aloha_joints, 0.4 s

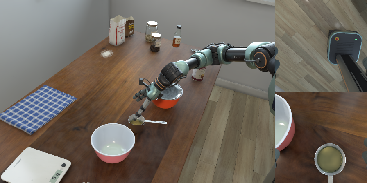R joints -9 64 118 -142 68 -37, 506 -457 143, 55 -17 -82, -38 -92 -6, 126, tips 0 -75 146, 12 74 147, -12 74 147. L joints 13 121 139 -59 77 -49, 314 325 345, 0 0 -100, 0 -100 0, 126, tips 0 75 145, 12 -74 147, -12 -74 147. Torso joints 681. Camera 871 367 899, -32 -74 -60, -93 35 7
[0.225, 2.108, 2.421, -1.033, 1.340, -0.847, 1.00, 0.000, 0.075, 0.145, 0.012, -0.074, 0.147, -0.012, -0.074, 0.147, -0.155, 1.120, 2.064, -2.478, 1.193, -0.647, 1.00, 0.000, -0.075, 0.146, 0.012, 0.074, 0.147, -0.012, 0.074, 0.147, 0.681]

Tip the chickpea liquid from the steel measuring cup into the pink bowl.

[0.223, 2.109, 2.420, -1.033, 1.339, -0.848, 1.00, 0.000, 0.075, 0.145, 0.012, -0.074, 0.147, -0.012, -0.074, 0.147, -0.251, 1.023, 2.031, -2.592, 1.158, -0.721, 1.00, 0.000, -0.075, 0.146, 0.012, 0.074, 0.147, -0.012, 0.074, 0.147, 0.681]
